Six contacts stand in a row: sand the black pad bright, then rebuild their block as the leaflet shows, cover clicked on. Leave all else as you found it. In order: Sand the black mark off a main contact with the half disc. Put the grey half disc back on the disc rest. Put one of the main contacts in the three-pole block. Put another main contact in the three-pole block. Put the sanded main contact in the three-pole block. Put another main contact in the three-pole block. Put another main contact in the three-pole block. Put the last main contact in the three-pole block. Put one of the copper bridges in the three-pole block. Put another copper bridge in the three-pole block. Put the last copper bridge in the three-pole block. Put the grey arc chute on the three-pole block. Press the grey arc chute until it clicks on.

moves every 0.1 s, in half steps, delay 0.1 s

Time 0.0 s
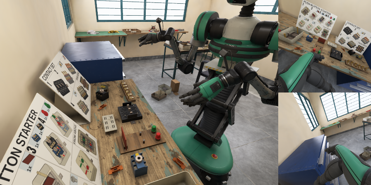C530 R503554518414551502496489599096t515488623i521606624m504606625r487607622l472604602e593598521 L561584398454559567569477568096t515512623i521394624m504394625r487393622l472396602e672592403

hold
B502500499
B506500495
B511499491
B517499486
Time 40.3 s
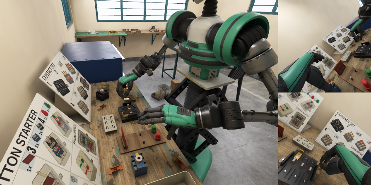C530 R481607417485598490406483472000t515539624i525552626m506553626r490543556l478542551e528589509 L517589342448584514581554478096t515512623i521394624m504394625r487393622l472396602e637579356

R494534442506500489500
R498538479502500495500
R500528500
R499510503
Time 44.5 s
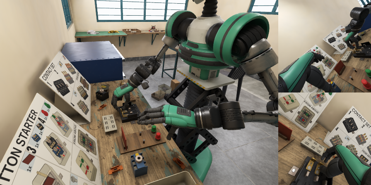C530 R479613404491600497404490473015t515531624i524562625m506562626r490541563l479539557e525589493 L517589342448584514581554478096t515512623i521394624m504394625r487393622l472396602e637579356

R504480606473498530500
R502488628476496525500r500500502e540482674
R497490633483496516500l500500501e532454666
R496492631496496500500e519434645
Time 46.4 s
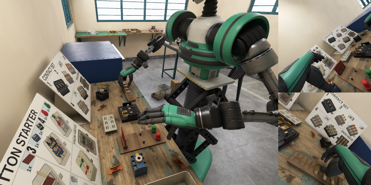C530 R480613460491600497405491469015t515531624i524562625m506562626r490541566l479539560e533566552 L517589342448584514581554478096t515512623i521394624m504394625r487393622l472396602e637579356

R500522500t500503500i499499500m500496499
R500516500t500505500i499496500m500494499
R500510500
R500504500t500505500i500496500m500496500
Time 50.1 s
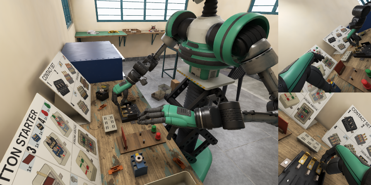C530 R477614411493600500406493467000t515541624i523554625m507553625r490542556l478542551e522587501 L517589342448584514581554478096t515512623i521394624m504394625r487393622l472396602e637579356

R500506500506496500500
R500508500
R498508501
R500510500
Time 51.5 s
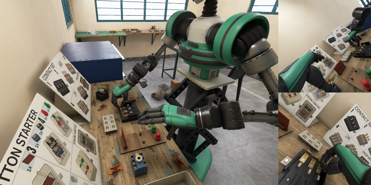C530 R477617411493600502406494465002t515539624i524556625m507556625r490542556l478542551e522587501 L517589342448584514581554478096t515512623i521394624m504394625r487393622l472396602e637579356

Rt500492500r500498503
Rt500491500i500503500r500499506l501498505
R499496503t500496500i500501500l501499504
R500478511496500506500t499500500r500500503l501498504
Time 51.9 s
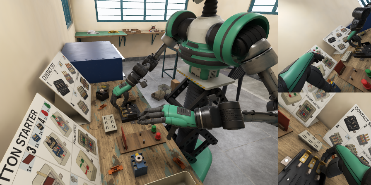C530 R477617411493600502406494465016t515531624i524561625m506562625r490540560l478540554e522587501 L517589342448584514581554478096t515512623i521394624m504394625r487393622l472396602e637579356

R502460527490500513500r500500502l500500504
R502464568479502523500r500500502l500500504
R499478610470502532500t500501500e543484655
R495488633473502528500r500500502e550460674
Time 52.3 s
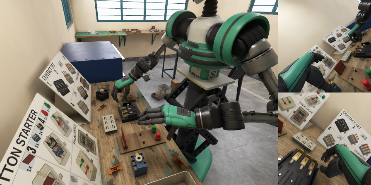C530 R476610420480598492408479467015t515532624i524561625m506562625r490540564l479539559e524587511 L517589342448584514581554478096t515512623i521394624m504394625r487393622l472396602e637579356

R490490636481502518500r500500502e544434659
R490492631496502500500e527414631
R497496626509502486500e510398610
R503502620516502476500e503390587
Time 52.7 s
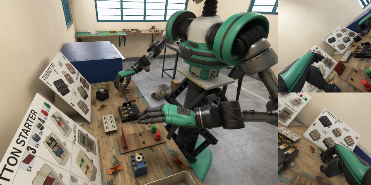C530 R474608448472595483410468471015t515532624i524561625m506562625r490540566l479539560e533574544 L518589342447584514581554478096t515512623i521394624m504394625r487393622l472396602e637579356

R509510608519502473500e501394566
R509516581518502475500e499422539
R507520551514502481500
R501514523509500490500
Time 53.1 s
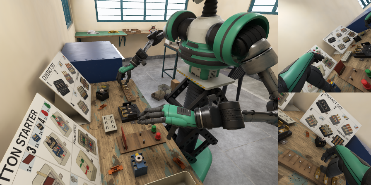C530 R476610469489599495406487470015t515532624i524561625m506562625r490540566l479539560e533553559 L518589342448584514581554478096t515512623i521394624m504394625r487393622l472396602e637579356

hold
R500500500
hold
hold
hold
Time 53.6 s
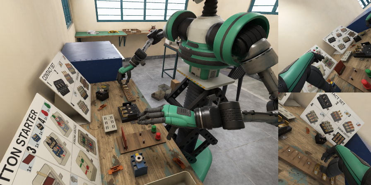C530 R477612471491600498405491469015t515532624i524561625m506562625r490540566l479539560e533551559 L517589342448584514581554478096t515512623i521394624m504394625r487393622l472396602e638579356

hold
R500508500
R500518500
R500522500
R500520500t500502501i500499501m500497500
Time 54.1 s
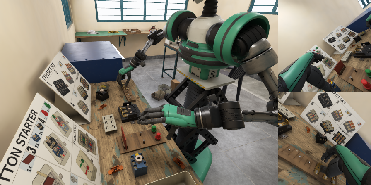C530 R477614471491600498405491469015t515532624i524561625m506562625r490540566l479539560e533552559 L517589342448584514581554478096t515512623i521394624m504394625r487393622l472396602e638579356

R500516500t500504501i500496501m500495500
R500512500t500505500m500494500
Rt500507500i500493500m500494500
R500504500t500506499i500493499m500494499
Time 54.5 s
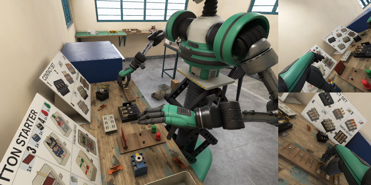C530 R476617471491600498405491469007t515536625i524558626m506557626r490540566l479539560e534554558 L517589342448584514581554478096t515512623i521394624m504394625r487393622l472396602e638579356

Rt500506500i500493500m500494500
Rt501504499i500497499m500498499
Rt501510496i498495497m499496497r500500498l500500498
Rt502516493i498492496m499493495r500500497
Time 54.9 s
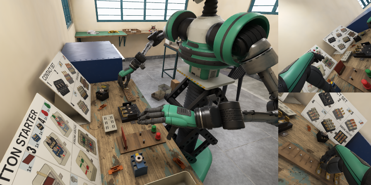C530 R476617470491600498405491469000t515539625i524553626m507554626r490540566l479539560e534555558 L517589342448584514581554478096t515512623i521394624m504394625r487393622l472396602e638579356

R500496500t502517493i498493497l501500497
R500474500m499492496r500500497
R500452496499492503500i498492497r500500497l501501498
R503454480496470512500l500500498
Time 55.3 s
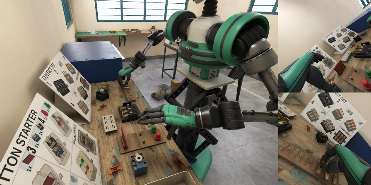C530 R476614470491600497405491469000t515541624i524553625m506554625r491540562l479539557e533554559 L517589342448584514581554478096t515512623i521394624m504394625r487393622l472396602e638579356

R507468463496448521500r499500497l500500498
R508478451497436525500
R507482448501430523500r500501497l500501498
R509484447503428525500
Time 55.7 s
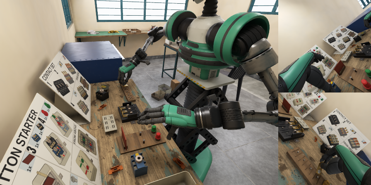C530 R477608462479597490426478437000t515540624i524553625m506554625r490540559l479540554e533547561 L518589342448584514581554478096t515512623i521394624m504394625r487393622l472396602e638579356

R509486447505430524500
R511488446507430523500t502516494r499501498l500501498
R513488445508430525500
R517490446509430527500
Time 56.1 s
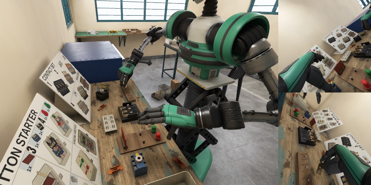C530 R479605451470594483471473408000t515540624i524553625m506554625r490541557l478541552e530547559 L517589342448584514581554478096t515512623i521394624m504394625r487393622l472396602e638579356

R521492446509430527500r500502499
R527494444508430525500
R533496444510430524500
R538498444513430521500
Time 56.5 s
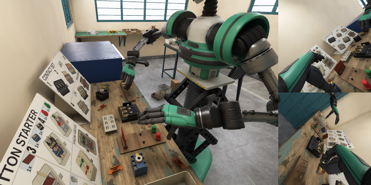C530 R484603439464589472523479405000t515540624i524553625m506554625r490543556l478542551e522550553 L517589342448584514581554478096t515512623i521394624m504394625r487393622l472396602e638579356

R540500443516430517500
R537502442522430511500
R535502443526430507500
R530500445529430503500
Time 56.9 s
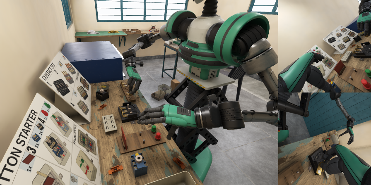C530 R492604426470590467568496427000t515540624i524553625m506554625r490543556l478542551e513557540 L517589342448584514581554478096t515512623i521394624m504394625r487393622l472396602e638579356

R527502448530432501500e440502378
R522502448532434498500
R518502448530434494500
R516504448530434490500
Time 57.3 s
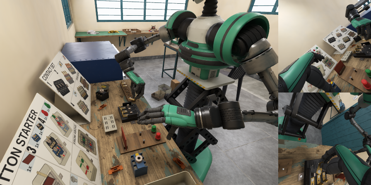C530 R498605415485596476595507469000t515540624i524553625m506554625r490543556l478542551e501558515 L517589342448584514581554478096t515512623i521394624m504394625r487393622l472396602e638579356

R516506448530434488500
R514510449526438485500
R510512455521444483500
R506518467516460485500
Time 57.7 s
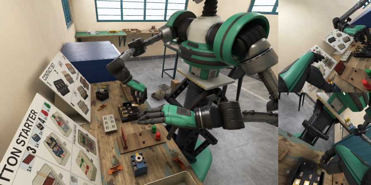C530 R502607405503600493599498517000t515540624i524553625m506554625r490543556l478542551e499555483 L517589342448584514581554478096t515512623i521394624m504394625r487393622l472396602e638579356

R503524481512476491500
R501518493505490496500
R500506500
hold
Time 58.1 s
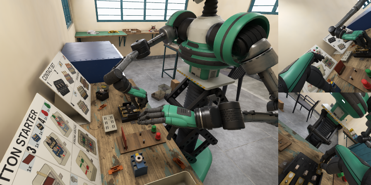C530 R503610402511599500594490532000t515540624i524553625m506554625r490543556l478542551e504553466 L517589342448584514581554478096t515512623i521394624m504394625r487393622l472396602e638579356

R500500500501500502500
R500500500
hold
hold
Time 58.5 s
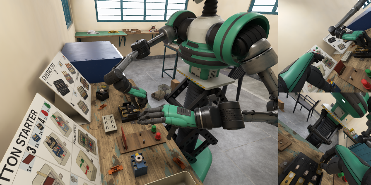C530 R503610402510600501594491532000t515540624i524553625m506554625r490543556l478542551e504553466 L517589342448584514581554478096t515512623i521394624m504394625r487393622l472396602e638579356

Rt501516494i497490496m500493497
hold
hold
R502512499503504503500e499492496
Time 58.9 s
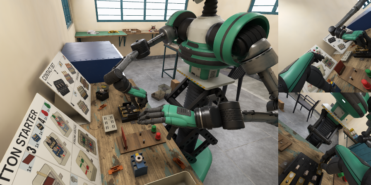C530 R503610402510600501594491532000t514540624i523552625m506554625r490543556l478542551e504553466 L517589342448584514581554478096t515512623i521394624m504394625r487393622l472396602e638579356

R504522499508506503500e501488491
R502518499505506502500
hold
hold
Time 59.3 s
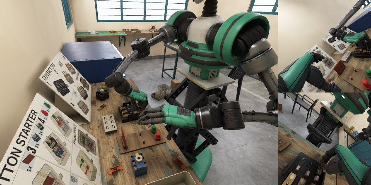C530 R503614402508600504596491528000t514540624i523552625m506554625r490543556l478542551e504552465 L517589342448584514581554478096t515512623i521394624m504394625r487393622l472396602e638579356

hold
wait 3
R501500502500504500500
R501502502498510501500
R501506502
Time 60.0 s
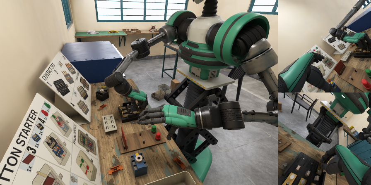C530 R503614402508600503596491527000t514540624i523552625m506554625r490543556l478542551e504552465 L517589342448584514581554478096t515512623i521394624m504394625r487393622l472396602e637579356

R500508500
R500510500
R502510499
hold
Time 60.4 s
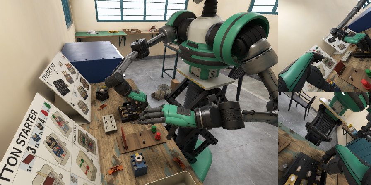C530 R503615402508600502597492524000t514540624i523552625m506554625r490543556l478542551e504553467 L517589342448584514581554478096t515512623i521394624m504394625r487393622l472396602e637579356

Rt503516494i499492497m499492496
hold
hold
Rt501508497i499496498m500496498
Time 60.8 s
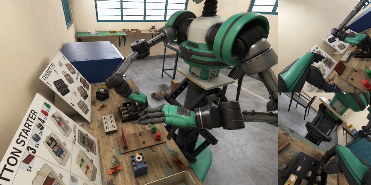C530 R504616402508600502597492524000t514540624i524552625m505554625r490543556l478542551e504554467 L517589342448584514581554478096t515512623i521394624m504394625r487393622l472396602e637579356

R500498500t499500500i499500500m501500500
R498496501t500499500i499501500m500501500
Rt500499500i499502500m500502500
R500498500t500499500i500502500m500502500
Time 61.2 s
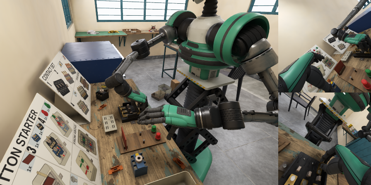C530 R503616402508600502597492524001t514538625i523554626m506555626r490543556l478542551e504554467 L517589342448584514581554478096t515512623i521394624m504394625r487393622l472396602e637579356

Rt500498500i500503500m500503500
Rt501494500i500507500m500506500r500498504l500499501
Ri500506500l501498505
Ri501505500r500498507l500499504
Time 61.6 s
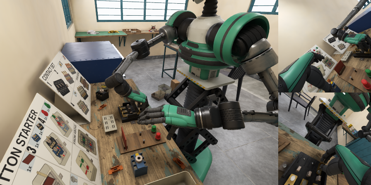C530 R503616402508600502597492524010t514535625i523559625m506560625r490542557l478541552e504554467 L517589342448584514581554478096t515512623i521394624m504394625r487393622l472396602e637579356

Rr500500504l500499503
R501496502500502500500r500500504l500500502
R500478504497508503500r500500502
R497462514495516509500r500500502l501500502
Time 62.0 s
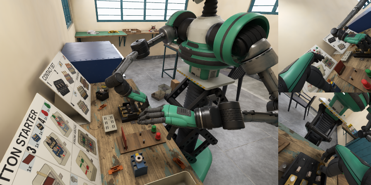C530 R504615402508600502597492523015t515532624i524562625m506562625r490541563l478540556e504554467 L517589342448584514581554478096t515512623i521394624m504394625r487393622l472396602e637579356

R492464533486534514500r500500502
R490474551477552518500l500500502e463502650
R489482563472564516500r500499501l500500502e479506674
R487486565468568513500r500499501e503508673
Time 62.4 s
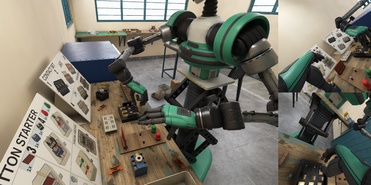C530 R501608409495599490600505495015t515532624i524562625m506562625r490541565l478540558e497553487 L517589342448584514581554478096t515512623i521394624m504394625r487393622l472396602e637579356

R484492567467570509500e527508668
R483492565468570506500e545500661
R481496566467568503500e560494648
R477498567466568501500
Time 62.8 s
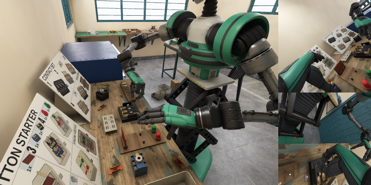C530 R497606422479594474584504445015t515532624i524562625m506562625r490540566l478539559e501554522 L517589342448584514581554478096t515512623i521394624m504394625r487393622l472396602e637579356

R471500568468570500500
R467502569471570497500
R464504571475572493500
R459504570482574488500
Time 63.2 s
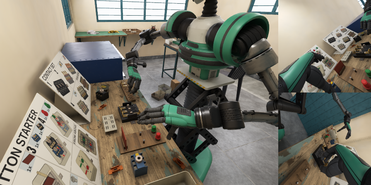C530 R490606437464588468546487412015t515532624i524562625m506562625r490540566l478539559e516550548 L517589342448584514581554478096t515512623i521394624m504394625r487393622l472396602e637579356

R462504567484570483500
R467502563487566479500e549482536
R472502559488564477500e544488530
R474502558488564477500
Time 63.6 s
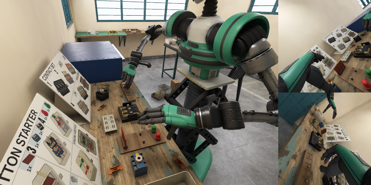C530 R482607451462590477497474403015t515532624i524562625m506562625r490540566l478539559e527543559 L517589342448584514581554478096t515512623i521394624m504394625r487393622l472396602e637579356

R474500558488566477500
R476500559490568474500
R478500563491572473500
R480500562491572473500
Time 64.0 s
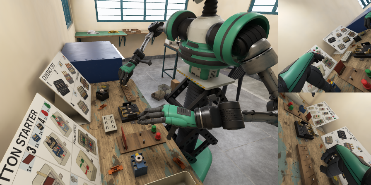C530 R478607464471595486449472419015t515532624i524562625m506562625r490540566l478539559e533538563 L517589342448584514581554478096t515512623i521394624m504394625r487393622l472396602e638579356

R481504561493570473500
R482508557500568472500
R485512549503558475500
R491518532503540481500
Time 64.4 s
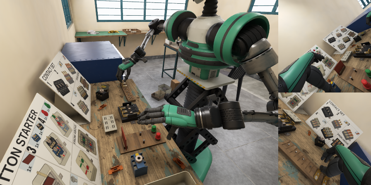C530 R474609477485599494412484455015t515532624i524562625m506562625r490540566l478539559e534533564 L518589342448584514581554478096t515512623i521394624m504394625r487393622l472396602e638579356

R496518517504524488500
R498510505
R498502501501502497500
R500500500
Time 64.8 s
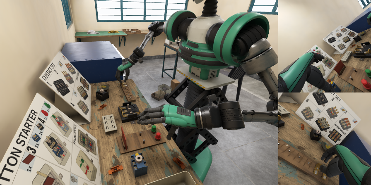C530 R473611480492600497405491469015t515532624i524562625m506562625r490540566l478539559e533537564 L517589342448584514581554478096t515512623i521394624m504394625r487393622l472396602e638579356

hold
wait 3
R498510501
R498520501
R498524501
